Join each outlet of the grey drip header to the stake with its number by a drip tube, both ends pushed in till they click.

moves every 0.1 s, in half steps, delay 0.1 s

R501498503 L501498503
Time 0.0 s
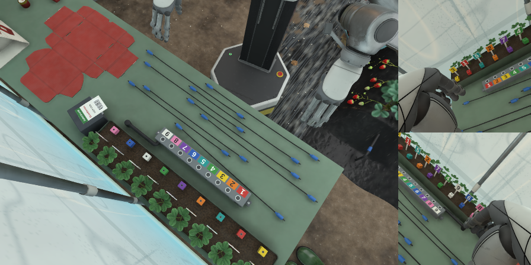C571 R472669408500600500454500411104t509490633i525612635m507613635r489613631e423643488 L578664329500600500546500589104t509510633i525388635m507387635r489387631e667656367

B501504497
B504515491
B509529482
B514541474
B517550468
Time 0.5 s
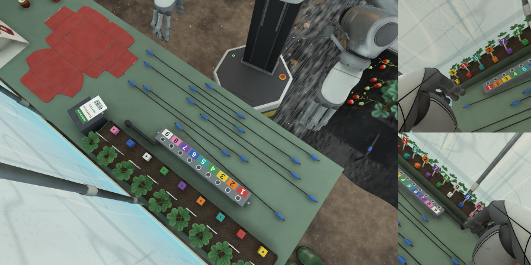C571 R475669406500600500449500414104t509490633i525612635m507613635r489613631e431643487 L578664323500600500550500586104t509510633i525388635m507387635r489387631e669656355

B519556465
B519557464
B518554465
B516547470
B512536477
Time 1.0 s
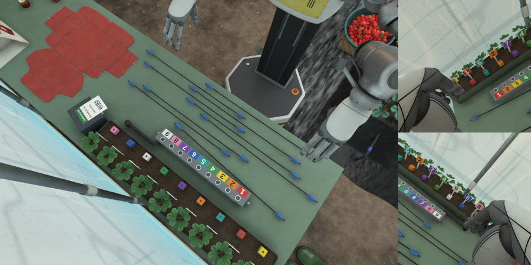C571 R486669396500600500439500421104t509490633i525612635m507613635r489613631e451643484 L577664300500600500561500579104t509510633i525388635m507387635r489387631e670656322

B507523485
hold
hold
hold
hold
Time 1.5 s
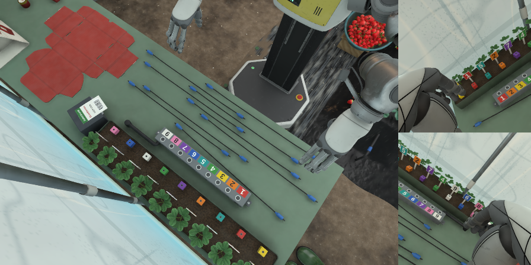C571 R487669396500600500437500422104t509490633i525612635m507613635r489613631e455643483 L575663298500600500563500578104t509510633i525388635m507387635r489387631e670656316

hold
hold
hold
hold
hold
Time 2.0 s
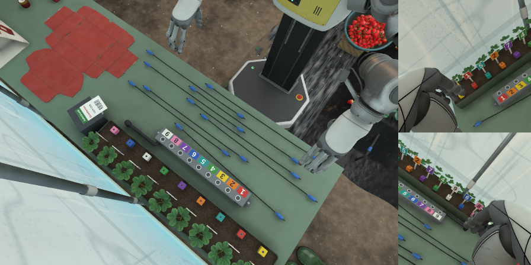C571 R487669394500600500437500422104t509490633i525612635m507613635r489613631e455643483 L575664297500600500563500578104t509510633i525388635m507387635r489387631e670656316

Li499500500m500502500
Li497500500m499521498r499511501
Li494500500m498547484r499545493
Li493500500m500557458r500563468
Lm501539455r501551444
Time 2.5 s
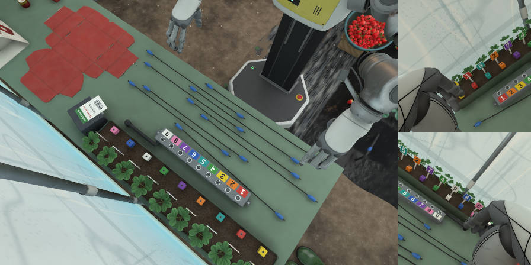C571 R487669395500600500437500422104t509490633i525612635m507613635r489613631e455643483 L575664297500600500563500578081t509510633i519388634m505438615r487435621e670656316

Lm502515469r502522451
Lm501504488
Lm500501493
Lm500500495r500500498
Ri499500500m500498500
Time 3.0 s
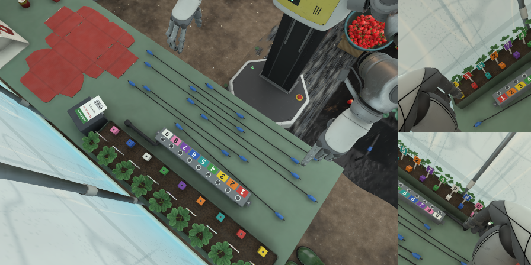C571 R487669395500600500437500422104t509490633i525612635m507613635r489613631e455643483 L575664297500600500563500578073t509510633i517389635m506453581r489457572e670656316

Ri497500500m499479498r499489501
Ri494500500m498453484r499455493
Ri493500500m500443458r500437468
Rm501461455r501449444
Rm502484469r502478451
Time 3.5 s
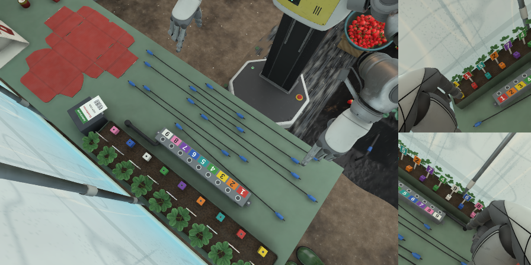C571 R487669395500600500437500422075t509490633i517611635m506550596r488547597e455643483 L575664297500600500563500578073t509510633i517389635m507453580r489457571e670656316

hold
Rm500499493
Rt500502501i499500500m500500495r500500498 Lt500498501i499501500
R499510493501498503500t501506501i500496501 L499512493497500496500t501494501i500504501
R495530479503496506500t502509501i500493501 L497532480495500493500t502491500i500506500
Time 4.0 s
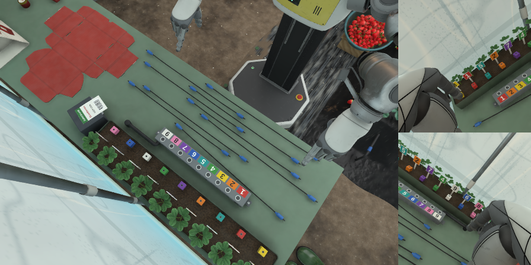C571 R487670394499600500437500422070t509492634i516609635m507547581r489543572e455643482 L575665296501600500563500578069t509508633i516394636m507453580r489457571e670657316

R488556458508492515500t502510500i500491500 L493558465489502487500t502490500i500507499
R484576440512488524500i500490499 L490582450482502482500t501494499i500507499
R482588430514486530500i500490497 L489598443480502478500t501495499i500508499
R482594430514486530500t501502499i500490495 L487604442479504476500t501493499i500509496
R483594433514486530500t501506499i500491492 L489602443477504475500t502491496i500510493
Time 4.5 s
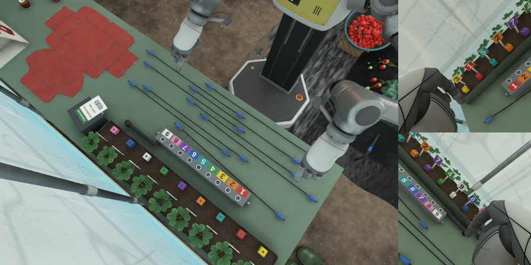C571 R481690379479597511446498416050t511503634i517591633m507547580r489543571e456651466 L573687282518597485565500576048t511495633i517407634m507453580r489457571e665665316

R482594434513484531500t502509496i500491491 L488600444476504476500t503490492i500509490
R483594433513484531500t502510492i500491493 L489602443476504476500t502490490i500509492
R483594433514484530500t503509490i501491497e528546429 L489602443477504475500t502491493i500509496
R481596432514484530500t502509493i501490500e530548432 L489604443477502475500t502491496i501510499
R482600434513484531500t502510496i501495500e535534428 L488604444476502476500t501493499i501510500
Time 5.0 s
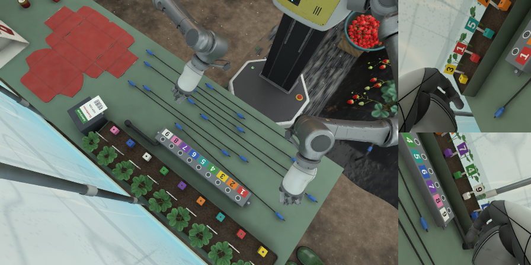C571 R475715361452586520459498409027t514518623i517576624m507547580r489543571e462662447 L570714266539586466567499575024t515479623i517423624m507453580r489457571e655677317

R483600437511484531500t501508499i500495500e538510423 L489606447476504476500t501495500i501505500
R485598438512484529500t501506500i500496500e546490411 L491606448476504476500t501496500i501504500
R486582452510488521500t501505500e542482423 L493586458481504484500t501495500i500502500
R491552470503494511500e532486447 L495556475490504493500
R497526489e516490474 L498526490496502498500t500499500i500501500
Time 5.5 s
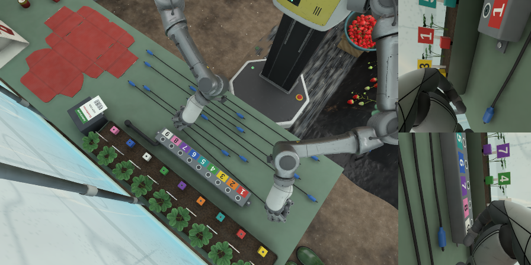C571 R470737347434571523468501405014t516528622i518570624m507547580r489543571e472660428 L568737253551572453568499573013t516471622i518430624m507453580r489457571e644687319

Rt500505499i501494498m500500499r500500499 Lt500496499i501506498m500500499r500500499
Rt500502500i500499500m500501500r500501500 Lt500498500i500501500m500500501r501500500
Rt500503499i500498499 L499496502t500496499i500503499m500500499r500500499
Rt500501500i500502500m500500501 Lt500499500i499497500m500500501r500500501
R497510501499500502500i500501500 L499508502498500499500i500498500
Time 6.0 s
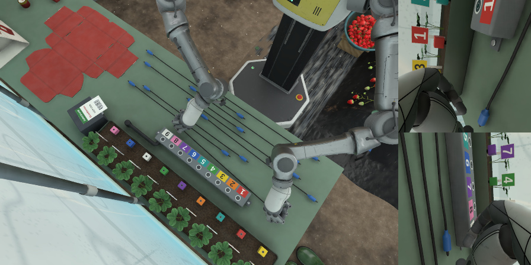C571 R470738346434571522469500405009t517532622i518568623m507547580r489544571e472659427 L568739252551572452569500573008t517467622i518432623m507453580r489457571e644688320

R496524500501500503500r500499500 L499520502t500501501
R497532501 L499520502498500499500
R499530502e514518487 L498508504
R501518503e510508489
R501506503e506504492
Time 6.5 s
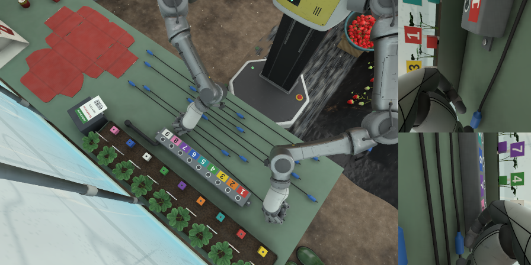C571 R469745346433570522469500405010t517532622i518570623m507547580r489543571e474663425 L568742252551571451569500573010t517468623i518430623m507453581r489457572e643689321

R503500504500504500500e507502490 L501504503
R503496504500508500500e514498482 L499514502
R504496502500512500500e514494482 L499516502
R505498503498512499500 L501510503
R507498504499514502500 L501506503
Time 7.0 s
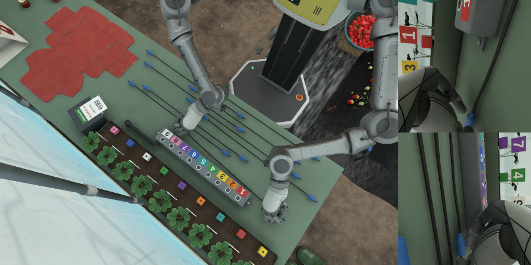C571 R470745346435571527462500408010t517532622i518569623m507547580r489543571e476662422 L568745252551571452569500573010t517468623i518430623m507453581r489457572e642691321

R508498502500520500500 L501502503
R510500503500524500500e532502465 L501502503
R510500503500524500500e532496465 L501504503
R511500501500522500500
R510502503500522500500 L499502502
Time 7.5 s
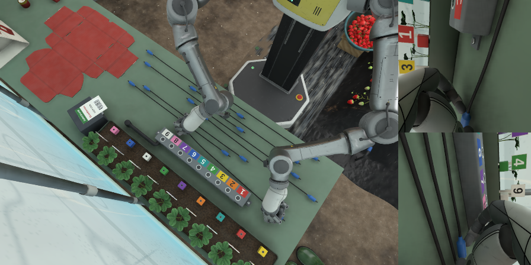C571 R473746347441571539444500417010t517532622i518569623m507547580r489543571e483662415 L568747252551571451569500573010t517468623i518430623m507453581r489457572e642692322

R509506505500524500500
R508510502500524500500 L499504502
R506508501500518500500 Li499500501
Li499499501
Lt500499499
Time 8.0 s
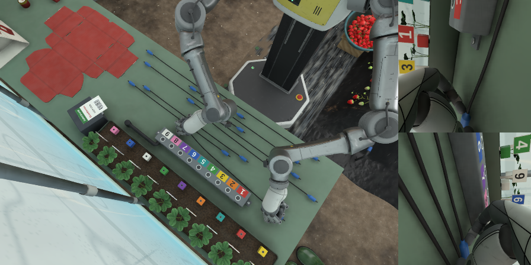C571 R475747347449570549431499428010t517532622i518571623m507547580r489543571e488665411 L568747252551571451569500573010t516469623i518431623m507453581r489457572e642692322

hold
Ri500499500
Rt500503500i500496500 Lt500496500i500503501
R502502501t501504500 L500502504i500504501
Rt501504500i501495500 Lt501496501
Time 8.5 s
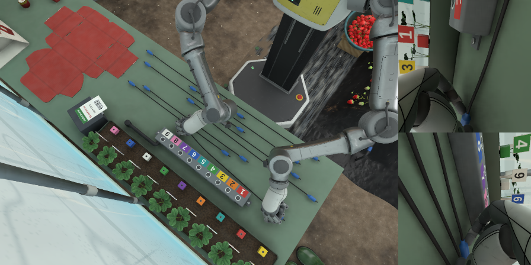C571 R474747347448570549431499428008t517534622i518570624m507547580r489543571e488665410 L568747252551571451569501573006t517465622i518432624m507453580r489457572e642692322

Rt501504500i501495500 Lt501496501i501506500
Rt501504501i501494500 Lt501496500i501506499
Rt501504500 Lt501495500i501507499
Rt501505500i501493499 Lt500499500i500502499
R502506505t501505500i501493499 Lt500497499i501505498m500500499r500500499
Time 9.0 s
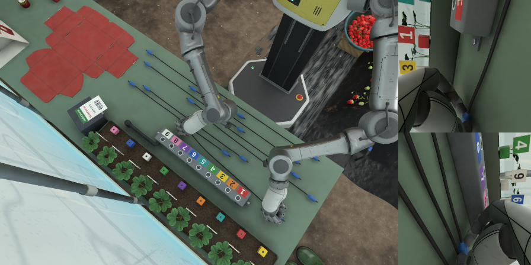C571 R475746347448571549431499428001t518540622i518568625m507547580r489543571e488665410 L568746252551571451569501573001t518461623i518434625m507453580r489457572e642692322

Rt500501500i501497499 Lt501494497i502508496m500500497r500500497
Rt500504498i501493497m500500499r500500499 Lt501492497i502510496m500500496
R500500504t501507497i502490496m500500497r500500497 L501498503t500493497r500500497
R503488504t501509497i502488496m500500496r500500497 L500488504t500493498i501509497m500500497r500500497
R504472500t501509497i502489496m500500496r500500497 L497472505t500493498m500500497r500500497e495484493
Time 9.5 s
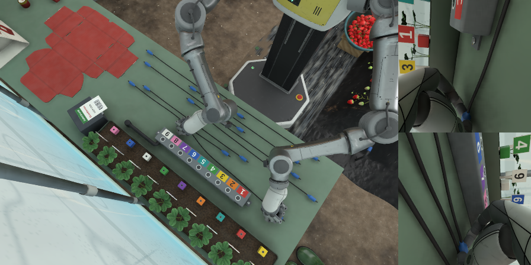C571 R475746347449571549431500428000t518541623i518566624m507547577r489543569e488665411 L568746252551571451569500573000t518460622i519435624m507453576r489457568e642692321

R505458498t501508497i502491496m500500497r500500497e503464490 L496456507t500494498i501507497m500500497r500500497e494478490
R504466500t501506498i501494498m500500497r500500497e506466489 L496462507t500496499i501504498m500500497r500499497e497484494
R502482501t501505498i501495498m500500497r500501497 L499482506t500497499i501503499m500500497
Lt500497499m500499498r500499499
Rm500501498r500501499 Lm500499500
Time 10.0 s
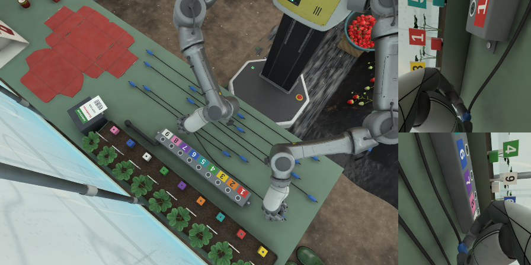C571 R476740346448570549431500427000t518541623i519566624m507547572r489544564e488658409 L567740253551571451569500573001t518461622i519435624m507453571r489456564e643688320

Rm500501499r500501499 L499498502i500504498
R500498504r500501500
hold
R499496506 L500494504
R499496506
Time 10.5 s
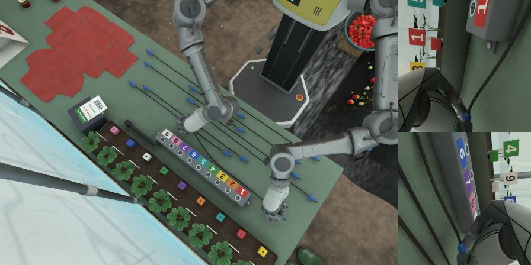C571 R476740347448570549431500427000t518541623i519566624m507548571r489545564e487658410 L567740253551571451569500573001t518461622i518435624m507452572r489455564e643688320

hold
hold
hold
R496490503497498501500 L493482510497500501500
R490480502494496503500 L481466519495498504500
R478470500489492508500 L461454536491496509500
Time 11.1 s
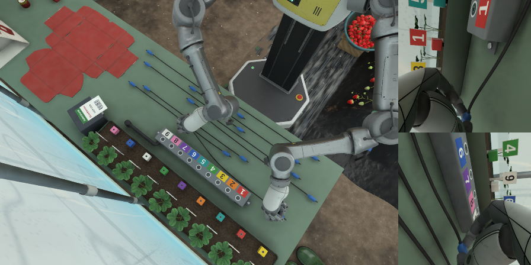C571 R475738347448571547432499427000t518541623i519566624m507548571r489545564e486656411 L566738254551570451569501573001t518461622i518435624m507452572r489455564e642688320

R466466496484488510500 L445454550486494513500
R456470493481488510500 L433466560484492514500t501496498e445516510
R454480492481486510500 L428484564484490514500t501495498i501505498e434522515
R455496488483488511500 L427506563485492512500t501494498i501506498m500500499r500499499e427530523
R459506483486490511500e499504502 L432522557488494510500m500500498r500499498
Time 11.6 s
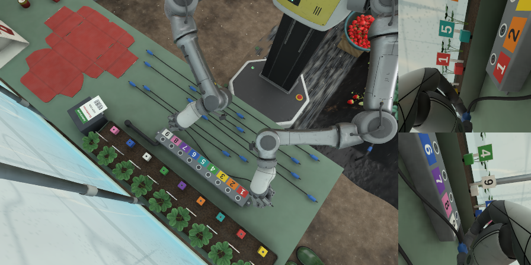C571 R464732344437571531441482421000t518541623i519566624m507548571r489545564e480652416 L550730268545570445562519576001t518461622i518435624m507452572r489455563e629693323

R474512484491494504500e510502489 L451522542493496505500m500500497
R490512488t501506498i501494497r500500499e515500485 L474518525i501506497r500499498
R497512494t501505498e509512491 L490516511
R500512496i500495498e507516495 L497516501t500497499i500503499r499500500
R498516499e513514489 L498516499m500500502r500501502
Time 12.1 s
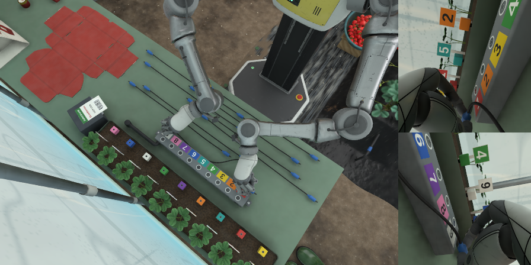C571 R459736340434571525444476421000t518541623i519566624m507548571r489545563e482653414 L541736275545569443560524576001t518461622i519436624m507452569r489454561e622697327

R498514499r500500501e513510489 L496514498m500500503
R500514500m500500501e513508489 L498512499i501504498r500501502
R500510500e514506487 L499510502
R498508499500498500500i501494498 L500510500t500496499i501505498
R500508500t500506498i501493497m500500499r500500499 Lt500495499i501506498m500500499r500499500
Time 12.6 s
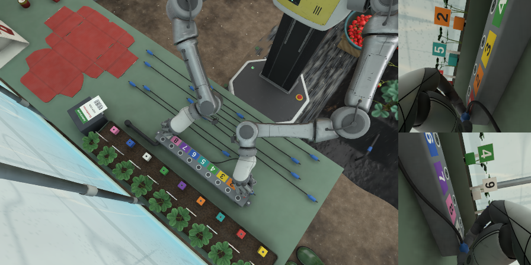C571 R459738340433570524444475421000t518540622i518566624m507548572r489545564e484652412 L540738274544569443560525576001t518461622i518434624m507452571r489455563e621698328

Rt500507498i501492497m500501498r500501498 Lt500494499i501507498m500500498r500499499
Rt501508498m500500497r500501497 Lt500494498i501507497r500499498
R500506500t501509497i502491496m500501497 Lt501493498i502509497m500499498r500499498
R501498503500500500500t501509497 Lt501493498r500499498
R501492503t501509497r500500499 Lt500493498
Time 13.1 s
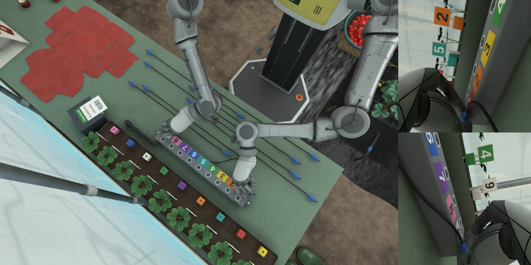C571 R459738340433570524445475420000t518541622i518566624m507549569r489546561e484652412 L540738274544569443560525576001t518460622i518435624m507451569r489454561e621698328

R503492504498504499500t500509497 Lm500500499
R506494505499506497500t501507498i501493498
R504504505t500505499i500495499m500499501r500500501
R500510500501502498500t500505499m500499502r500500502
R497516496m500499503r500499502
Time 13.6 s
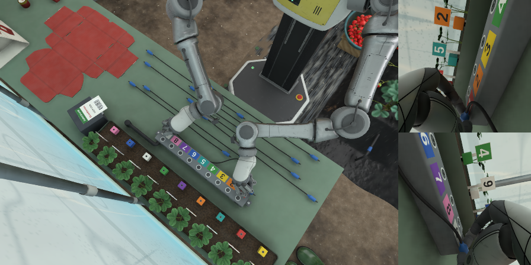C571 R459738340435571525443475422000t518540623i518566625m507548569r489546561e484652412 L540738274544569443560525576001t518460622i519435624m507451568r489453560e621698328

R497516496t500506498i501494498r500499502
R499518497t500507497
Rt501508497i501493498m500500499r500500499
Rm500501498r500501498
Rt501509497i501492497m500501498
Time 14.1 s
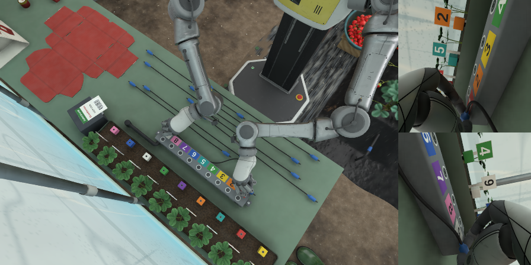C571 R459738340435571525442474423000t518540622i519565623m507548570r489545562e485653411 L540738274544569443560525576001t518460622i519435624m507451568r489453560e620698328

R500514500t501510497i501491497m500501498r500501499
R501504503500500500500t501510497r500501499
R501492503t501510497
R501490503500504496500t501509497
R502492501499508493500t501508497i502492497
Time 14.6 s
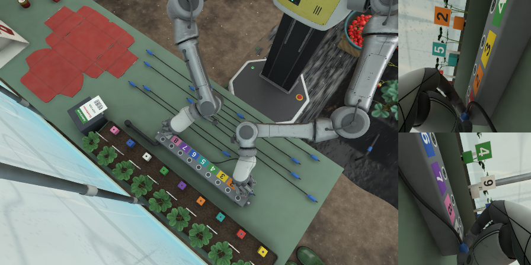C571 R459738340436572526441474423000t518541623i518565624m507549568r489547561e484652412 L540738274544569443560525576001t518460622i519435623m507451568r489453560e621698328

R502502501t501506498i501494498
R500510500t501505498i501495498m500499502r500499501
R498514499r500499502
R499516497m500499503r500499502
R499516497t501507498i501494498m500500501
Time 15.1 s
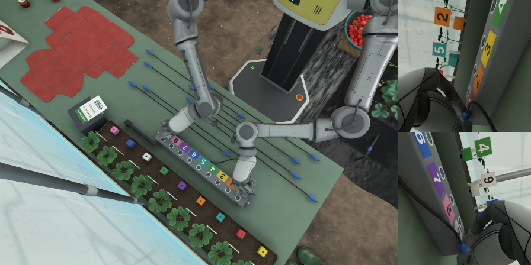C571 R459738340437573527438475425001t518540622i519565623m507548570r489546562e485653411 L540738274544569443560525576001t518460622i519435624m507451568r489453560e621698328

Rt501508498
Ri501493498m500501498r500500499
Rt501509497i501492498r500501498
Rt501510497i501491498m500500498
R500512500t501513495i502489496 L499506502t501490496i502511495m500500501
R497498501499500497500t502521491i503481491m500500501r500499501 L497490505501500503500t502482492i503519490m500501502r500501501
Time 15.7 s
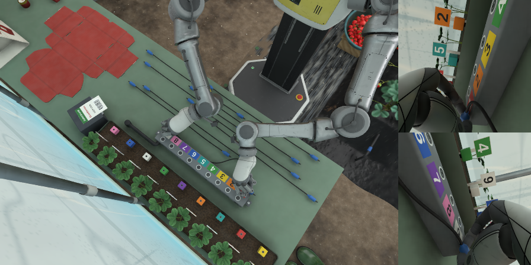C571 R459738340437573526439474425000t518540622i519565623m507548569r489547561e485653411 L540738274544569443560525576001t518460622i519435624m507451568r489453560e620698328

R494476503494502495500t503528486i505475485m500500501 L490468511503500508500t503475488i505526485m500501501
R488446505482504482500t503527487i501475485m500500499r500500499 L476426517511498522500t503477489i505523487
R478418507470506471500t503524488i496477486 L460392529518496534500t502482492i503517491m500499498r500499499
R469402507464506466500t503520491i501480489 L447382542522494541500t501487495i502512494r500499498e471470492
R463406506462506465500t503523489i503478488 L435394547524494541500t502484493i503515492e455474499
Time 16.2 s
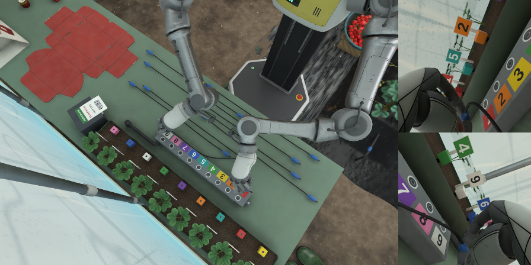C571 R456727339450585516432472432000t518541622i520564623m507548568r489546560e474641423 L533723279531582451553528580000t518460622i518436624m507451568r489453561e619693326

R454414501463506463500t504526487i505476486 L422410547525494542500t502485494i503514493e442480508
R448420500463506463500t504527486i505475485 L413426550524494541500t501488495i502511495e434488518
R440428498463506463500t504527486 L408442556524494541500t501488495e431494525
R433436499463506463500t504527486 L404454559524494541500t502487495i502513494r500500501
R424448499463506463500t504527486 L403464560521494542500t502484493i503515492
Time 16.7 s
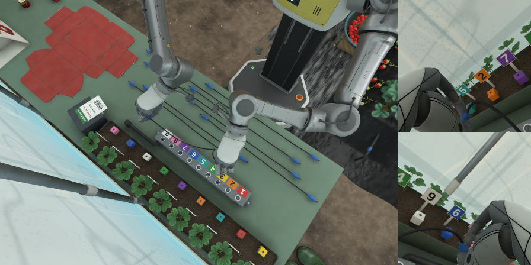C571 R444706338480597486420476445000t518541622i519564623m507548568r489546560e463635444 L509703293498596473538525589001t518460622i519436624m507451567r489453559e602690331

R418458498462508465500t504527486 L401472561521494542500t502481492i503518491
R414468496462508465500t504527486 L398478562523496543500t503479490i504520489e437504544
R413474493462506465500t504527486 L397486559523496543500t503476489i505522487e442500542
R412486491462506465500t504527486 L399502556523494543500t503474487i505524485e454496532
R416504488461506466500t504527486 L404526552523494543500t503474487e463510537
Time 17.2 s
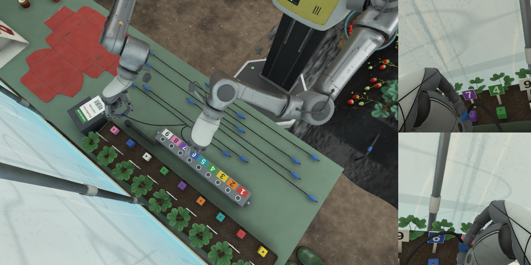C571 R423697335510589456411488456000t518541622i519565623m507548568r489546560e458644454 L480697311462592493525517595000t518460622i519436624m507451567r489453560e587691342

R430536491461508466500t504527486 L429566538523494543500t503474487e486546545
R448566496461508466500t504527487 L457606527523496543500t503475487e512578551
R473588504470506475500t504527487 L482626518518496539500t503475487e529586549
R491592509481506485500t504527486 L498626512516496531500t503475487e532576546
R503570508490504493500t504527486 L507596508509498518500t503475487e521552533
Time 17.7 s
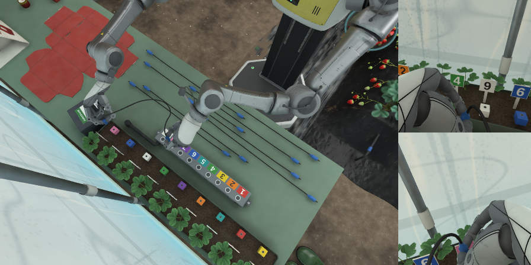C571 R409710333528567432407501462000t518541622i519565623m507548568r489546560e462672453 L464719320433574508516505599000t518460622i519436624m507451567r489453560e589708354

R506540505 L509558505t503475487e510526519
R507514504t504524488i504477487 L507524504t503475487
Rt504520491i503481490m500501499r500501499 L506508501t502479491i503520489r500500499
R506498501t503514494i502486494 Lt502485494i502515493m500500499
Rt503513495i502487495 L503498499t502488496i501511495
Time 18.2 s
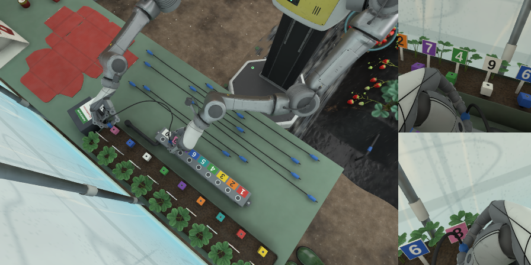C571 R409718334529564429407502464000t518541622i519565623m507549567r489547559e463677453 L464730321429570509516503599000t518460622i520436624m507451567r489453560e591712356

hold
Rr500500501 Lt502488495m500500501
R507494499 L504498500
R508494497 L505498498
R508494497
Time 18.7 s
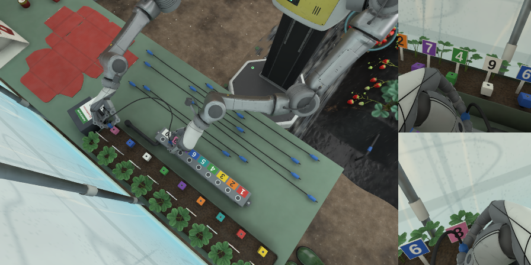C571 R409718334529564429407502464000t518541623i518565624m507549567r489547560e463676453 L464730321429570509516503599000t518460622i519436624m507451567r489453559e591712356

hold
hold
hold
R504502502496500503500 L501502498506498501500
R504510500495500504500 L498508495512498502500
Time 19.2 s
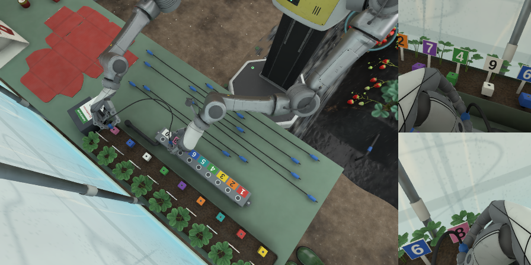C571 R409718333529564429407501463000t518541623i518565624m507549567r489547560e464677453 L465731320429569510515501599000t518460622i519436624m507451567r489453559e591711356

R504512500t503515494i503485492m500499501 L500510496
R502508501499500502500t503513495i503486493 L504510497
R504508502499500502500 L504508500
R506508501 L502508501
R506508501 L502510501
